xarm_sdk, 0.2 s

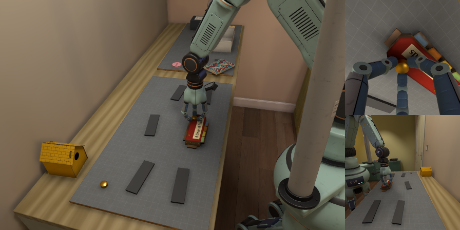R 394 186 54, 0 0 -100, -85 52 0, 21, tips 0 -18 147, 15 9 147, -18 10 147. Base. Camera -254 610 690, 70 -35 -63, -48 -88 -5
arm.set_servo_cartesian([394.2, 186.1, 54.0, 179.9, 0.2, -121.3])
arm.set_gripper_position(123)
arm.move_thumb(0.0, -17.7, 146.8)
arm.move_index(14.6, 8.5, 146.9)
arm.move_middle(-17.7, 9.8, 146.6)
base.move(0.0, 0.0, 0.0)

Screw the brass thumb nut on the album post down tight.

arm.set_servo_cartesian([394.2, 186.1, 52.0, 179.9, 0.2, -137.8])
arm.set_gripper_position(14)
arm.move_thumb(0.0, 2.3, 135.8)
arm.move_index(-8.4, -4.5, 130.9)
arm.move_middle(8.3, -5.2, 130.6)
base.move(0.1, 0.0, 0.0)
